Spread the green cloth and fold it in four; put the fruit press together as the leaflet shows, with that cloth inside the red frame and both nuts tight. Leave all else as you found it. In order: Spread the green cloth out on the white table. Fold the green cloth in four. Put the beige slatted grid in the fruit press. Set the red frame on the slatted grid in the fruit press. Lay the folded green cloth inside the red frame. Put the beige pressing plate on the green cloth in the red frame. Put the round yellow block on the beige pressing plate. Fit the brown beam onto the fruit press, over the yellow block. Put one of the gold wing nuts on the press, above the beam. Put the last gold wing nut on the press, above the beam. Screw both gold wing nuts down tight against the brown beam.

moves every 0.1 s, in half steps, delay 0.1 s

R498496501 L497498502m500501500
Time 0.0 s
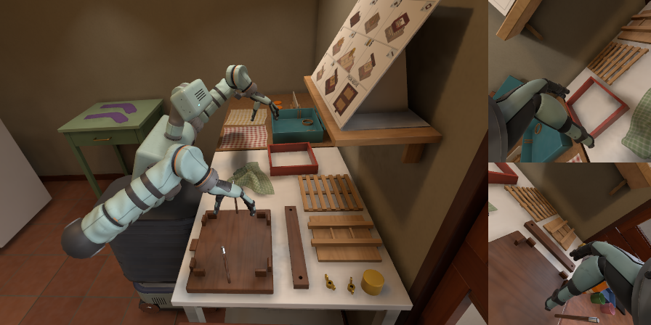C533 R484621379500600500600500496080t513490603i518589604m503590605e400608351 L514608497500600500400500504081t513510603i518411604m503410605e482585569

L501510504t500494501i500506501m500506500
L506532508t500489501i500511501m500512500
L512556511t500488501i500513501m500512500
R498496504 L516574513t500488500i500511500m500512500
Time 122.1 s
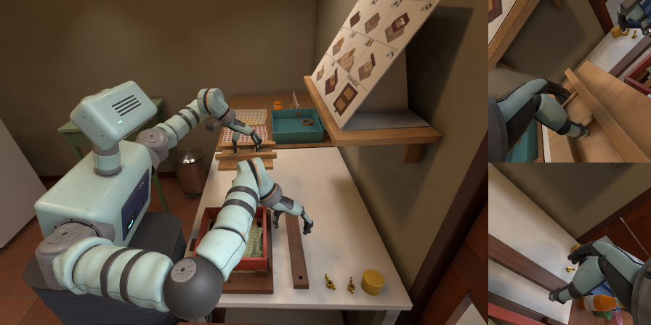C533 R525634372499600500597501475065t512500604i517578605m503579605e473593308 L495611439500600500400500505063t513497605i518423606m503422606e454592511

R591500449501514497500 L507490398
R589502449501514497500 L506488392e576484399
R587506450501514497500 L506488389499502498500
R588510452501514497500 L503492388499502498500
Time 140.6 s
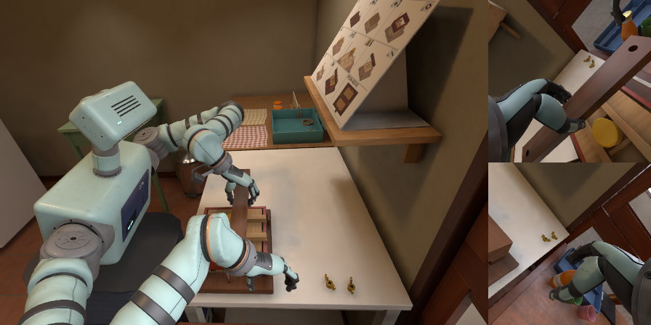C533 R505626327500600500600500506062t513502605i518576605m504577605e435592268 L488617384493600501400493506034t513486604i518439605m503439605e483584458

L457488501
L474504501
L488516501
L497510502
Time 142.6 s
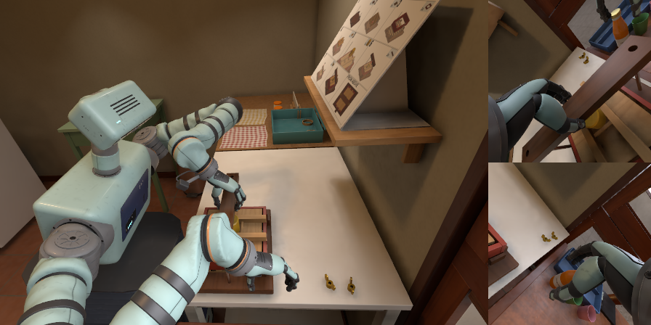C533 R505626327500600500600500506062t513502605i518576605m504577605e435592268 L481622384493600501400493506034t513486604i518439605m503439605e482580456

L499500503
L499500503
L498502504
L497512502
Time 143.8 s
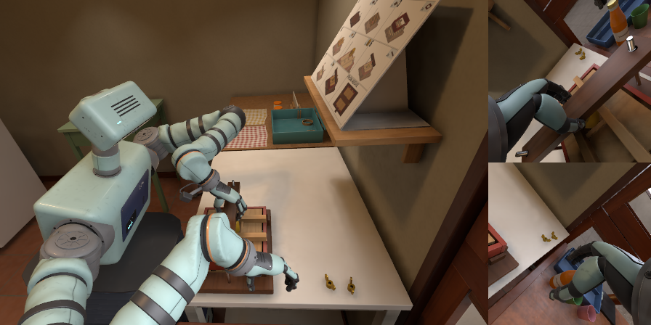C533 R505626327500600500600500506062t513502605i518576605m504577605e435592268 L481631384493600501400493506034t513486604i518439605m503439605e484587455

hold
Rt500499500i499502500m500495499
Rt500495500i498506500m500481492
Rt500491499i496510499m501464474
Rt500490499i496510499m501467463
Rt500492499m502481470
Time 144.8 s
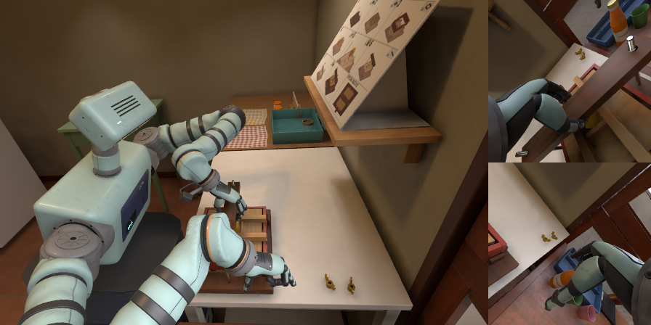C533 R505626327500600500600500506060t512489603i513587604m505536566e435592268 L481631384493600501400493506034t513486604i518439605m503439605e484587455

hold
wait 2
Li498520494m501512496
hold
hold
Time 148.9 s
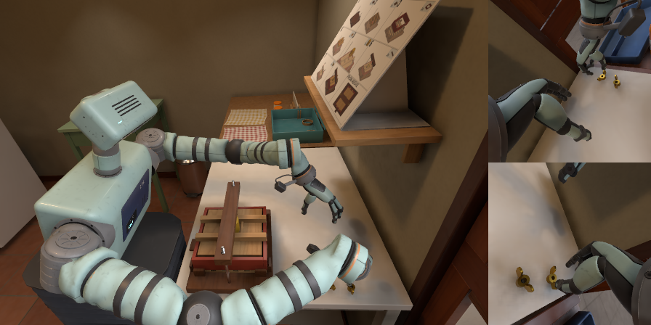C533 R559654347500600500582500558018t513518605i513561606m505537562e472617308 L545633380499600501409498541071t513502605i517420606m504419606e485615447

hold
hold
hold
hold
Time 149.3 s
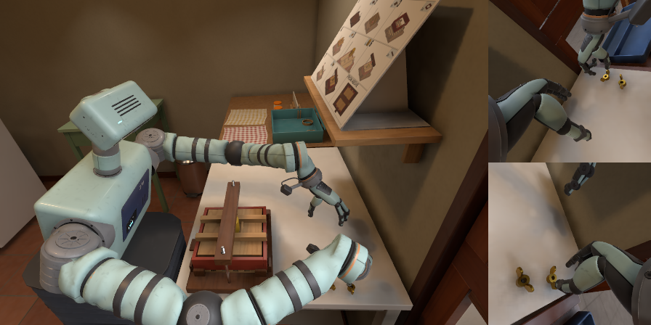C533 R559654347500600500582500558018t513518605i513561606m505537562e472616308 L548634380500600500410500543071t513502605i517420606m504419606e485616446

hold
R496496501 L497498499
hold
L496496501
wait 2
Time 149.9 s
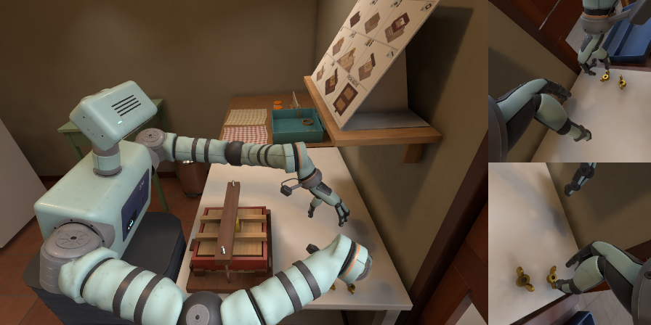C533 R559654347500600500582500558018t513518605i513561606m505537562e472617308 L548635380501600500409500543071t513502605i517420606m504419606e485616446

R496518501
R496542501499498498500
R497544502
R497532502
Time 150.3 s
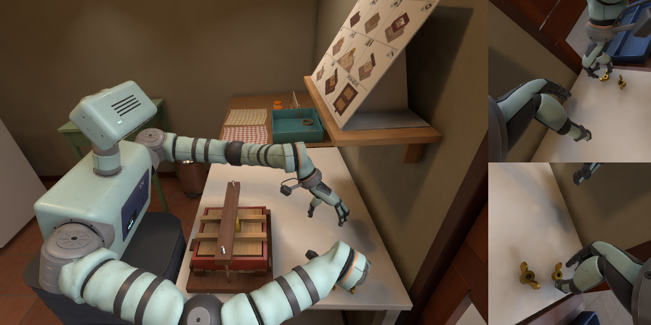C533 R559661347500600500581500558018t513518605i513561606m505537562e472619308 L548635380501600500409500543071t513502605i517420606m504419606e485616446

R496516501
R496502501
hold
Rt500503500i500496500
Rt500505500i500493500
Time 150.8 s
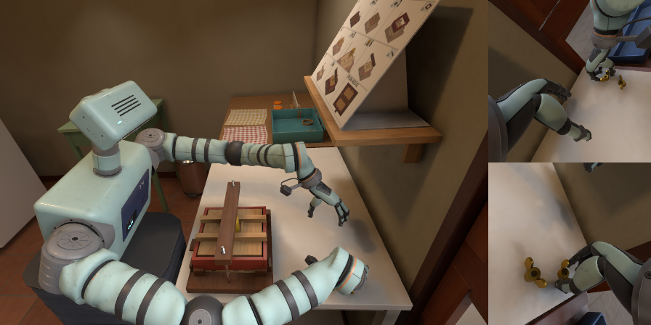C533 R559664347500600500581500558018t513518605i513561606m505537562e471622308 L548634380501600500409500543071t513502605i517420606m504419606e485616446

Rt500505500
Rt500505500i500493500
Rt500504500i500493500
Rt500504500i501493500
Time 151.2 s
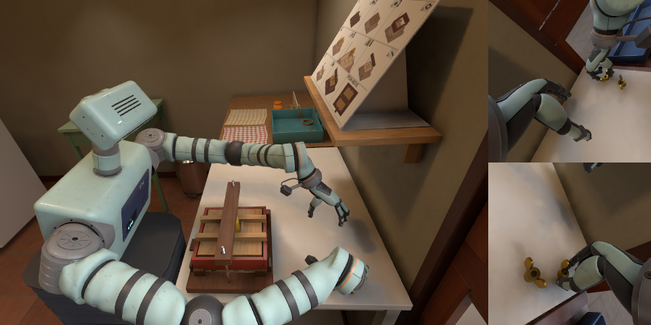C533 R559664347500600500581500558009t513523605i513554606m505537562e471622308 L548635380501600500409500543071t513502605i517420606m504419606e485616446

Rt500501500i501496499
Rt500505498i501493497
Rt500509497i501490496m500500497
Rt501510497i501491497
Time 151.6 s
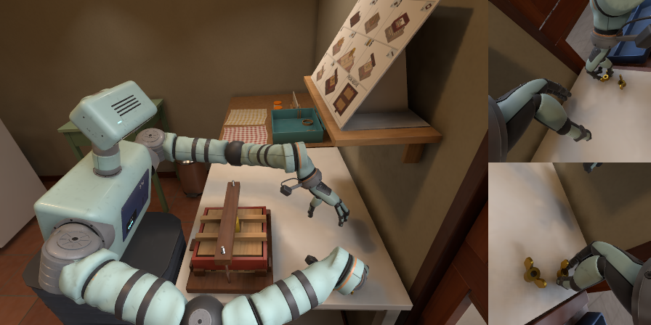C533 R559664347500600500581500558007t513524605i513551606m505537562e471622308 L548635380501600500409500543071t513502605i517420606m504419606e485616446

Rt501508498i501493498
Rt501505499i501496499m500500497
hold
hold
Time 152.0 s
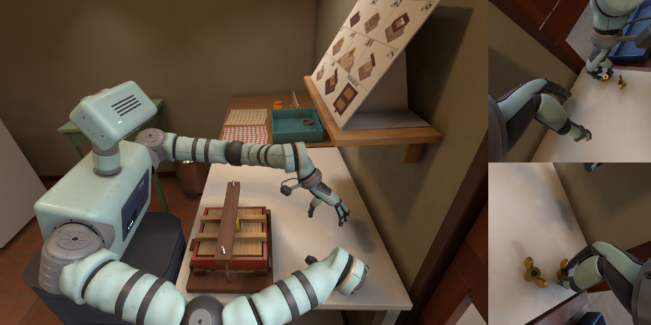C533 R559664347500600500581500558006t513525604i513550605m505537559e471622308 L548635380501600500409500543071t513502605i517420606m504419606e485616446

Ri500496499 Li500499500m500501499
Lt500502500i499497500m500513497
Lt500505499i497494499m500531486
Lt500507499i496493499m501540467
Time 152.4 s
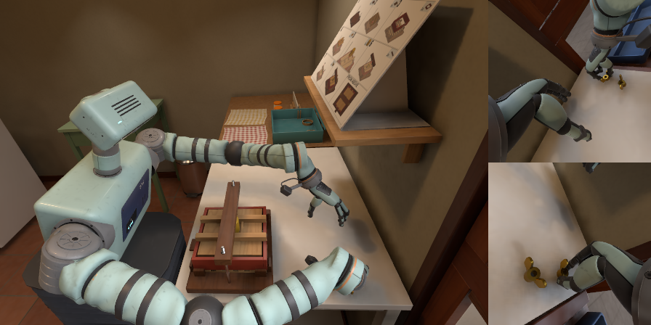C533 R559664347500600500581500558006t513525604i513551606m505537557e471622308 L548635380501600500409500543069t513504605i517417606m504428604e485616446

Lt500506499m502529463
Li498498499m501513476
hold
Lm500501495
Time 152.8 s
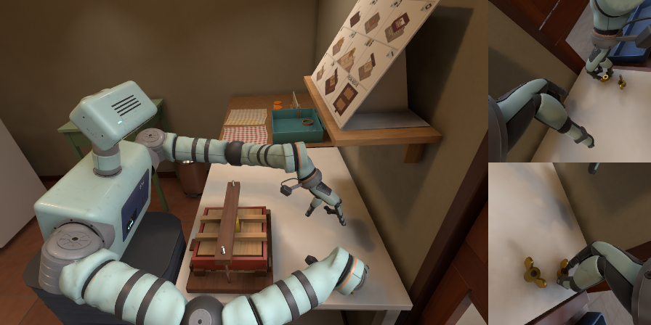C533 R559664347500600500581500558006t513525604i513551606m505537557e471622308 L548635380501600500409500543060t513510603i513413605m505463567e485616446

hold
Le502488503
L496496501e507460517
Le508440522
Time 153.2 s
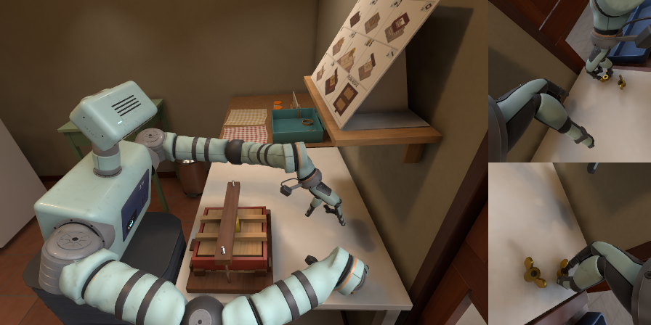C533 R559664347500600500581500558006t513525604i513551606m505537557e471622308 L548635379501600500410500543059t513510603i513414605m505464563e485615447

Le502434518
Le500432510
Le497430502
Le493436497
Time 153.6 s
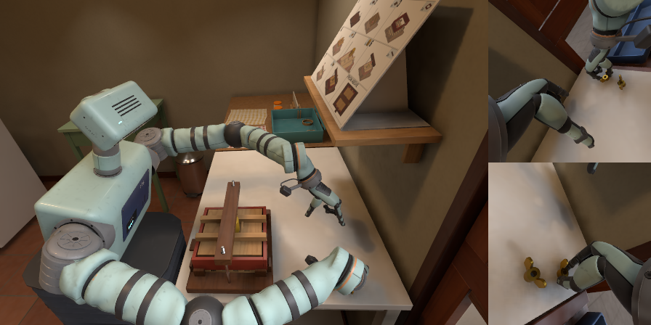C533 R559664347500600500581500558006t513525604i513551606m505537557e471622308 L548635379501600500409501543059t513510603i513414605m505464563e485600452

Le490440490
Le488440482
Le486444476
L497498502e484448470
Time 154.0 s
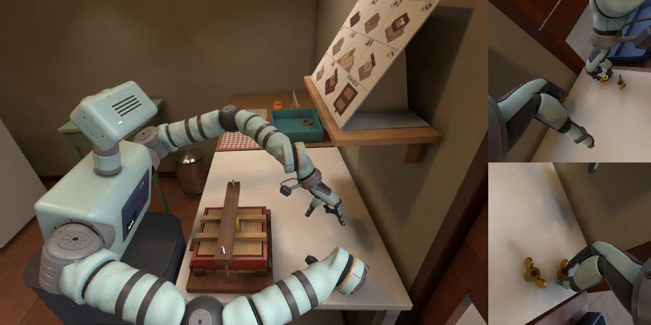C533 R559664347500600500581500558006t513525604i513551606m505537557e471622308 L548634379501600500410501543059t513510603i513414605m505464563e483584451

Le485456467
Re504504509 Le482462464
L499496503e488478472
Le496498488
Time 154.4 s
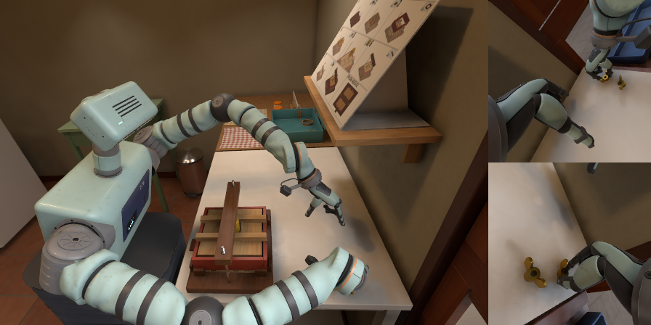C533 R559664347500600500581500558006t513525604i513551606m505537557e472622308 L548634379501600500410501543059t513510603i513414605m505464563e479572445

hold
hold
hold
R496476501 L497498502t500497501i500504500
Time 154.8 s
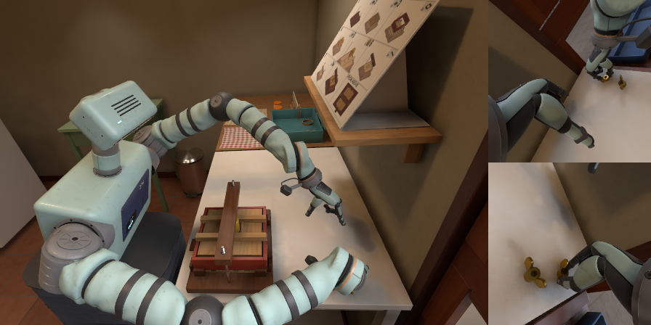C533 R559664347500600500581500558006t513525604i513551606m505537557e471622309 L548634379501600500410501543059t513510603i513414605m505464563e478571443

R493454497 Lt500491501i500510500
R481436486502504499500 Lt500489501i500511500
R466426475502510499500 L494498499t500488500
R452420462501514502500 L495506482500502500500t500489499i500508499
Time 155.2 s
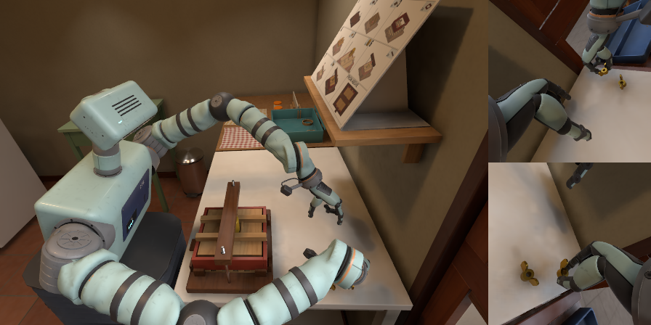C533 R557654345501600500583499556006t513525604i513551606m505537557e471619305 L548635380501600500410500543043t513501605i513426606m505464563e478571443

R441420453501516502500t501506498i501494498 L494516463t500489500i500511500
R438424448501518502500t501507498i501493498m500500499 L492524442500504500500t500488500i500511500
R435426445499518503500m500500498 L491530426500504500500t500490500i500505500
R435426445499518503500t500508498i501492498 L490536422498504501500t500501500
